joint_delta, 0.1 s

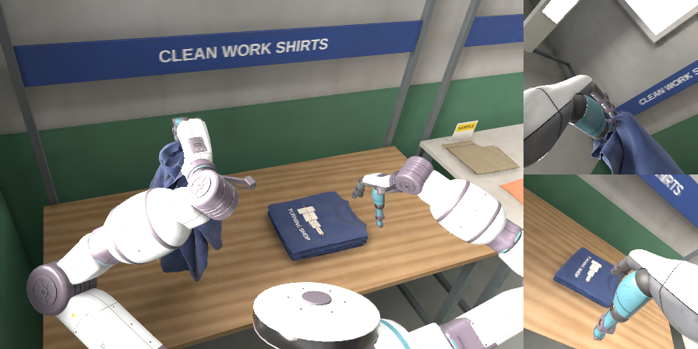R joints 44 102 19 122 94 -76 37, 588 -429 314, 0 0 -100, 100 0 0, 119, tips 21 -14 152, 30 130 154, 6 130 155. L joints 138 37 -40 125 33 -108 51, 635 154 644, 82 7 -57, -57 -5 -82, 1, tips 20 -46 152, 32 -67 155, 6 -68 155. Torso joints 280. Base. Camera -255 331 1262, 72 -31 -62, -34 -94 8

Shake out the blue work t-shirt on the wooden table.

L501499500499500500500499t505472488i497519491m501510495 B500500500
